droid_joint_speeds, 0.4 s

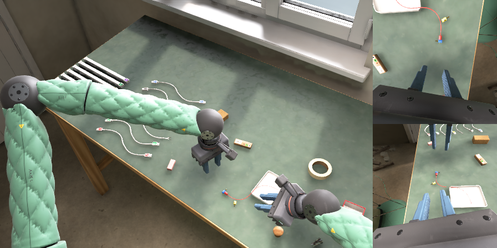R joints 128 57 -122 129 -51 33 -40, 606 -98 98, 11 75 -66, 99 -4 12, 24. L joints 133 34 -124 115 -61 71 -51, 665 98 85, 0 0 -100, -90 45 0, 36. Torso joints 443. Camera 87 -253 1071, 53 39 -75, 49 -86 -10

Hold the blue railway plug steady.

[0.15, -0.18, -0.43, 0.18, -0.58, -0.74, 1.01, 0.78, -0.03, -0.09, -0.13, 0.08, -0.06, -0.19, 0.43, 0.67, 0.000]
